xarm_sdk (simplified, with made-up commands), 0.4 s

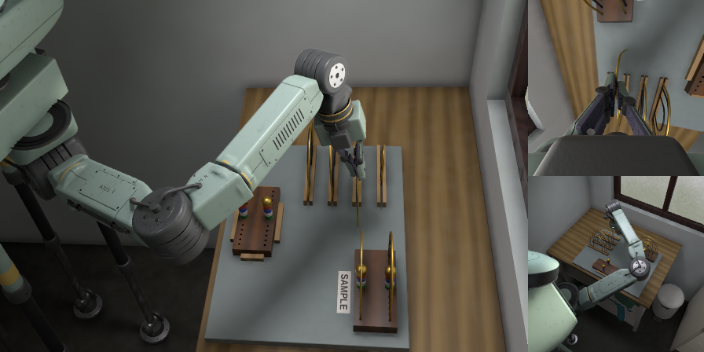R 737 259 166, 23 8 -97, -91 -34 -24, 2. Base. Camera 1046 -574 1126, -36 57 -74, 90 43 -10
arm.set_servo_cartesian([737.4, 258.7, 165.8, -166.0, 0.0, -69.8])
arm.set_gripper_position(16)
base.move(0.0, 0.0, 0.0)

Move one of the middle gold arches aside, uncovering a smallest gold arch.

arm.set_servo_cartesian([735.7, 255.5, 161.1, -166.0, 0.0, -70.2])
arm.set_gripper_position(2)
